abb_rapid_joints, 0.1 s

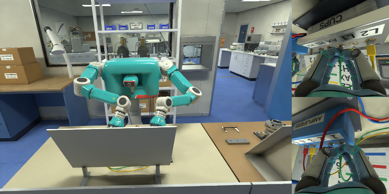R joints 82 21 -84 76 45 -88 57, 593 -93 86, 59 -33 -74, 79 44 43, 3, tips 0 -1 120, 6 0 122, 0 15 121, -13 0 121. L joints 52 37 -48 93 -136 61 163, 599 124 85, 59 -34 -73, -10 87 -49, 4, tips 0 3 120, 5 0 123, 0 -14 121, -14 0 121. Torso joints 471. Base. Camera 1263 80 582, -93 2 -36, 3 100 -2
T_ROB_R: MoveAbsJ [82.3,20.9,-83.7,76.3,44.5,-87.6,56.5], vmax, fine, tool0;
T_ROB_R: g_MoveTo 2.6;
T_ROB_R: Set_thumb [0.0,-0.6,120.0];
T_ROB_R: Set_index [6.2,0.0,122.3];
T_ROB_R: Set_middle [0.0,15.4,121.2];
T_ROB_R: Set_ring [-12.9,0.0,121.0];
T_ROB_L: MoveAbsJ [52.0,37.3,-47.6,93.1,-135.9,60.8,163.0], vmax, fine, tool0;
T_ROB_L: g_MoveTo 3.7;
T_ROB_L: Set_thumb [0.0,2.7,120.1];
T_ROB_L: Set_index [5.3,0.0,122.9];
T_ROB_L: Set_middle [0.0,-14.4,120.7];
T_ROB_L: Set_ring [-13.8,0.0,121.1];
Set_torso [471.2];
Set_base [0.0,0.0,0.0];

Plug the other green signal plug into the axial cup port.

T_ROB_R: MoveAbsJ [81.9,20.1,-85.1,74.7,44.9,-85.8,56.7], vmax, fine, tool0;
T_ROB_R: g_MoveTo 0.0;
T_ROB_R: Set_thumb [0.0,23.1,98.2];
T_ROB_R: Set_index [-31.6,0.0,82.4];
T_ROB_R: Set_middle [0.0,-20.8,90.2];
T_ROB_R: Set_ring [21.9,0.0,90.0];
T_ROB_L: MoveAbsJ [51.4,36.6,-48.2,91.5,-136.1,59.9,162.4], vmax, fine, tool0;
T_ROB_L: g_MoveTo 0.0;
T_ROB_L: Set_thumb [0.0,-21.1,98.3];
T_ROB_L: Set_index [-32.6,0.0,81.0];
T_ROB_L: Set_middle [0.0,19.7,90.8];
T_ROB_L: Set_ring [22.1,0.0,89.1];
